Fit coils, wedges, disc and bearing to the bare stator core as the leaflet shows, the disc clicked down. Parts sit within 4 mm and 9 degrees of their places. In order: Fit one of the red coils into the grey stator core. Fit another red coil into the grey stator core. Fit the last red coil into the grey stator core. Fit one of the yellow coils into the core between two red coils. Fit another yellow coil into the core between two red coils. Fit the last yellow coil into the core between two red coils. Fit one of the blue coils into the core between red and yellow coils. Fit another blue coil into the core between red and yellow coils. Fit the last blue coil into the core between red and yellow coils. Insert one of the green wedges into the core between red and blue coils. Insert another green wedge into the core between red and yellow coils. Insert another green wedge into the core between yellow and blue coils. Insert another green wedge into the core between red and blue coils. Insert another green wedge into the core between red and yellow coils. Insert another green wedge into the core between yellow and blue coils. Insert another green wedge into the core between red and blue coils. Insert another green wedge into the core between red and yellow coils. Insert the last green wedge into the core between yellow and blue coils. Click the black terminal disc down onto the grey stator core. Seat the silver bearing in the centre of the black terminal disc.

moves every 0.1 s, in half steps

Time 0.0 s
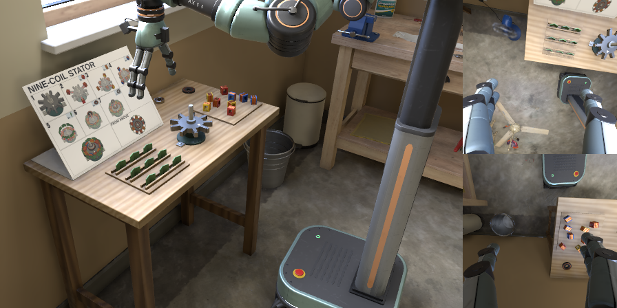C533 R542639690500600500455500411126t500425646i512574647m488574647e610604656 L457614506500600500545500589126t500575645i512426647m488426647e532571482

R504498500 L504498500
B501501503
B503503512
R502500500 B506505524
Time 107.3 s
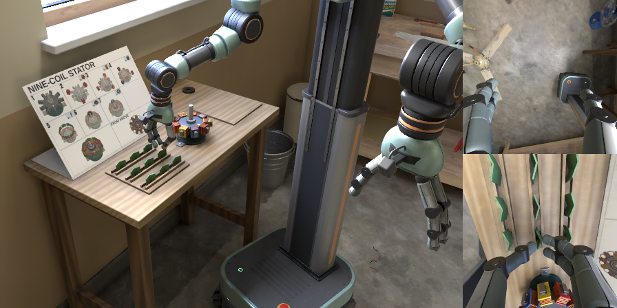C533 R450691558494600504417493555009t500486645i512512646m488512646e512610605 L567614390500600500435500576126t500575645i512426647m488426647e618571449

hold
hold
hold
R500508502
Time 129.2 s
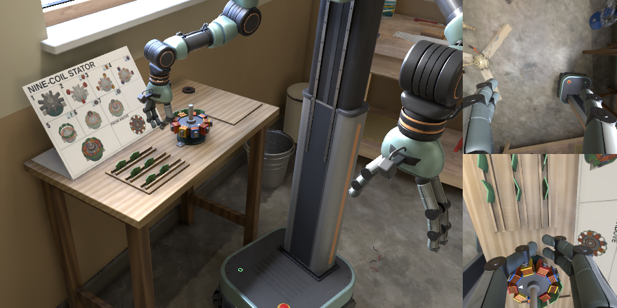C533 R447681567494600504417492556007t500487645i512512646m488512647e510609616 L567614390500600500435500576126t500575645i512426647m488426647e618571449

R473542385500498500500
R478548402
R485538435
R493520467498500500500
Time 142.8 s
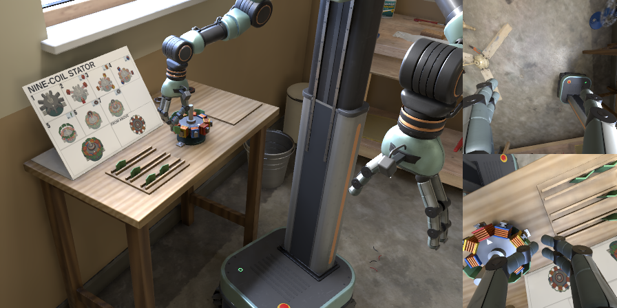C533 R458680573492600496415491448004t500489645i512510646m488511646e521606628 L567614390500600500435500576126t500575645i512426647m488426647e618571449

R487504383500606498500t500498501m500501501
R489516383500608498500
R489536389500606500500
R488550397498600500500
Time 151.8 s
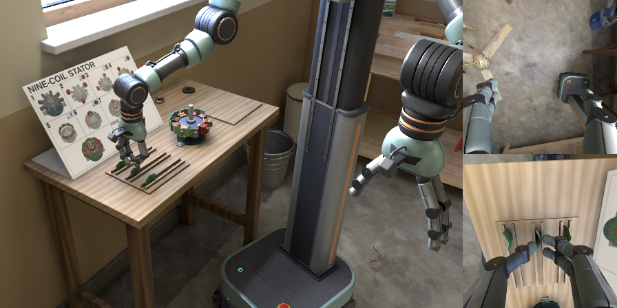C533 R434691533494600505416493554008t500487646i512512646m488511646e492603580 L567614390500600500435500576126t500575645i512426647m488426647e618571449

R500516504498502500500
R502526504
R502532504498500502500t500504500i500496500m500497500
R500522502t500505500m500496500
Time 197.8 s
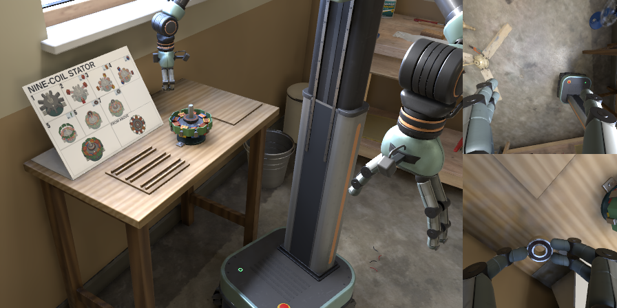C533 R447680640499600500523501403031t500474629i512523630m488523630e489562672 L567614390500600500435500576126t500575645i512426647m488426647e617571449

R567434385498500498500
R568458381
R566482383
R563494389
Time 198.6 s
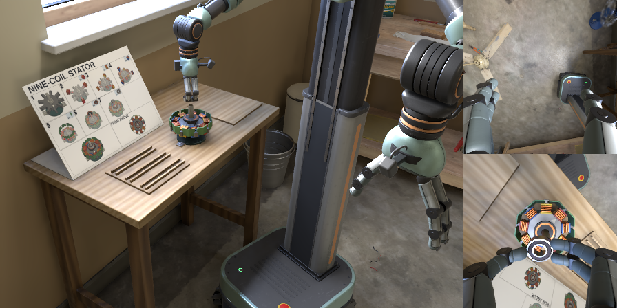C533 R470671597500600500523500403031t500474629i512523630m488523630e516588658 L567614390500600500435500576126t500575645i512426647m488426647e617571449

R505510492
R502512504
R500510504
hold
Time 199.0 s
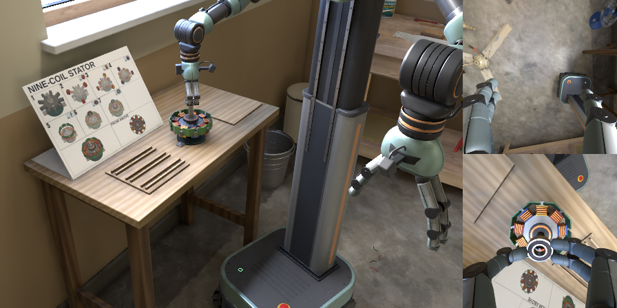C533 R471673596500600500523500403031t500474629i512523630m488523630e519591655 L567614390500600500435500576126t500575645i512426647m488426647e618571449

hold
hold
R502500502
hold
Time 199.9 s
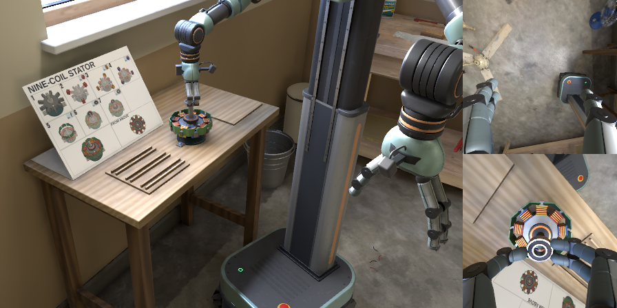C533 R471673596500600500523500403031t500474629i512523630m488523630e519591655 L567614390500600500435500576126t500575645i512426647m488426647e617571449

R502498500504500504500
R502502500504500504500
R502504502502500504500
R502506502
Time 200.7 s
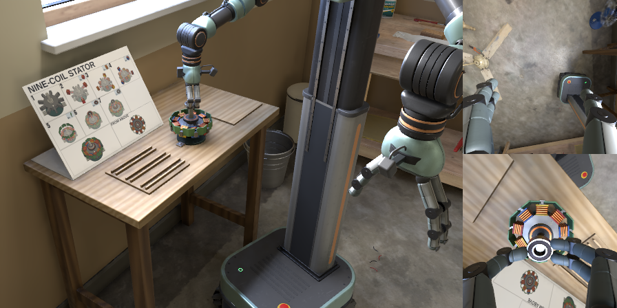C533 R471676596497600502523502403031t500474629i512523630m488523630e523593652 L567614390500600500435500576126t500575645i512426647m488426647e617571449

hold
hold
hold
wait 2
R500500504
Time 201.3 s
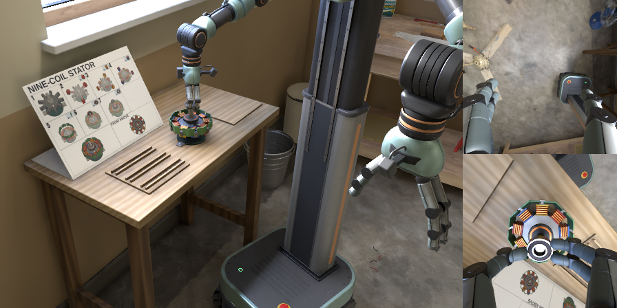C533 R471676596497600502523502403031t500474629i512523630m488523630e523593652 L567614390500600500435500576126t500575645i512426647m488426647e617571449

hold
hold
R500502504
R500508504
R500520504
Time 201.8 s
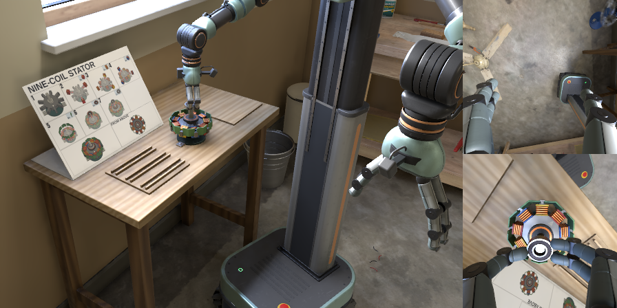C533 R471676596497600502523502403031t500474629i512523630m488523630e523593651 L567614390500600500435500576126t500575645i512426647m488426647e617571449

R502532504
R502536502
R502536502
R500526502500500500500
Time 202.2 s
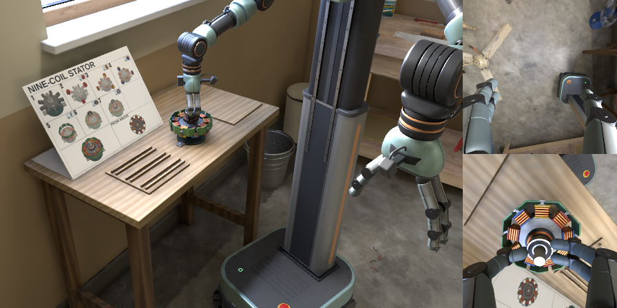C533 R471684596497600502523503403031t500474629i512523630m488523630e525596647 L567614390500600500435500576126t500575645i512426647m488426647e617571449

R500514502
hold
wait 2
Rt500504498i500496498m500496498
Rt500499500i500499500m500499500
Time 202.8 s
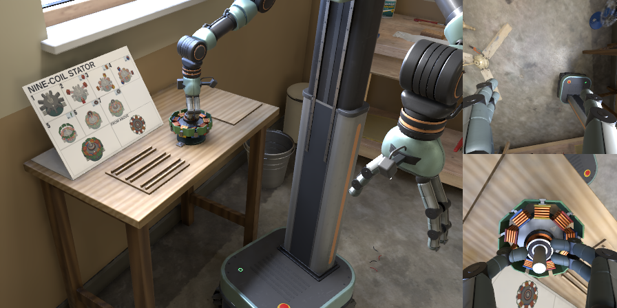C533 R471685596497600502523503403031t500474629i512523630m488523631e525597646 L567614390500600500435500576126t500575645i512426647m488426647e617571449

R502498504t500498500i500502500m500502500
R502496504t500497500i500503500m500503500
R502488504t500496500i500505500m500505500
R500478502t500495500i500506500m500506500
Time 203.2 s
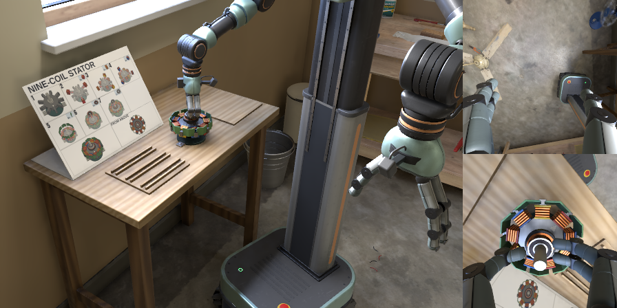C533 R471684596497600502523503403038t500471629i512526631m488526631e525596647 L567614390500600500435500576126t500575645i512426647m488426647e618571449

R500468502t500497500
R500458502
R500432502t500495504i500510508m500509508
R502408500t500490513i500513515m500512515
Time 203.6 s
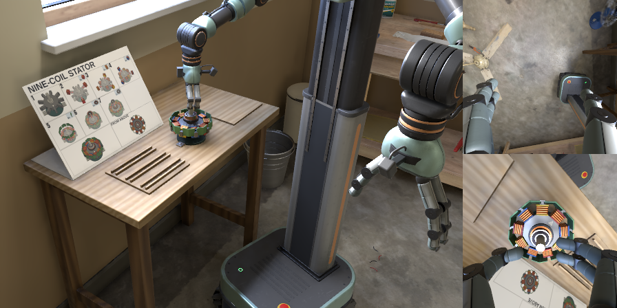C533 R471673596497600502523503403050t500466631i512534635m488534635e522593652 L567614390500600500435500576126t500575645i512426647m488426647e617571449

R510394499t500486515
R522398498
R543422491t500494505i500504503m500504503
R557450487
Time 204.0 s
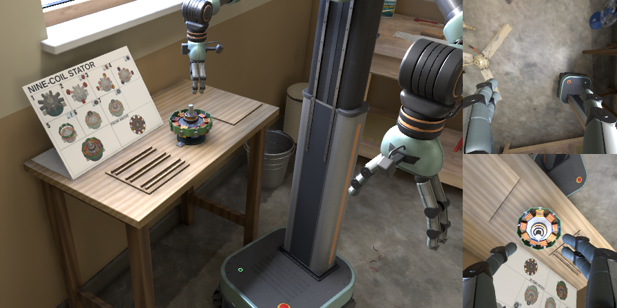C533 R477654594497600502523502403073t500454646i512544646m488544646e517585661 L566614390500600500435500576126t500575645i512426647m488426647e617571449

R553474486
R537488491
R516498497
hold
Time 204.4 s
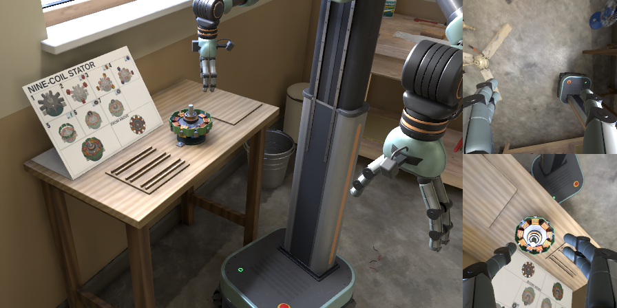C533 R484652592497600502523503403074t500454645i512545646m488545646e530588657 L567614390500600500435500576126t500575645i512426647m488426647e617571449

hold
hold
hold
hold
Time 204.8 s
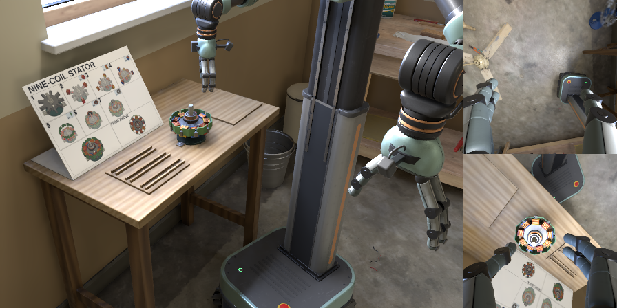C533 R483652593497600502523503403074t500454645i512545646m488545646e530588657 L567614390500600500435500576126t500575645i512426647m488426647e617571449

hold
R502500500
R502500502
hold
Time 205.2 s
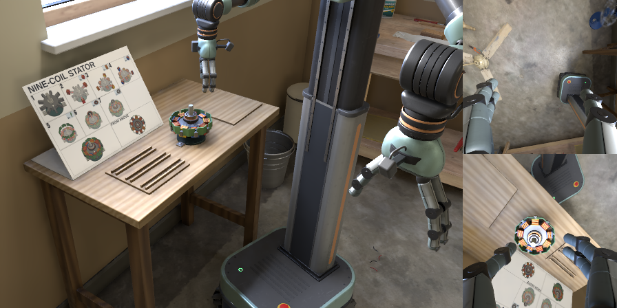C533 R483652592497600502523503403074t500454645i512545646m488545646e530588656 L567614390500600500435500576126t500575645i512426647m488426647e617571449

hold
hold
hold
hold
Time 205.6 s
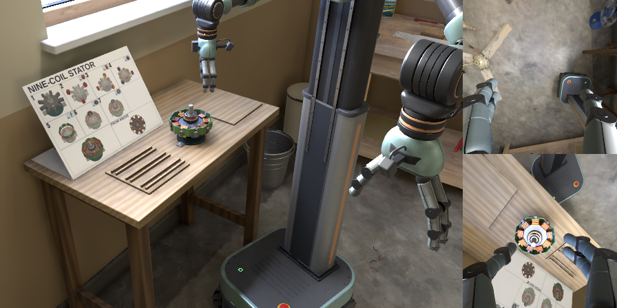C533 R483652592497600502523503403074t500454645i512545646m488545646e530588656 L567614390500600500435500576126t500575645i512426647m488426647e617571449

hold
hold
hold
hold
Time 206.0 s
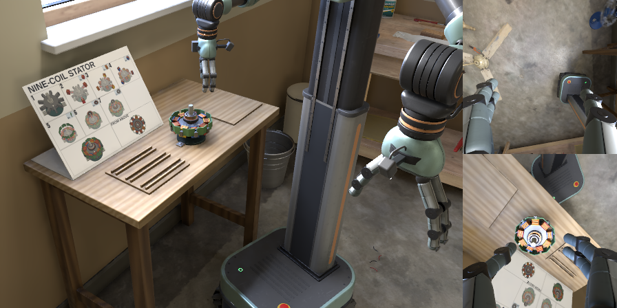C533 R483652592497600502523503403074t500454645i512545646m488545646e530588656 L567614390500600500435500576126t500575645i512426647m488426647e617571449

done
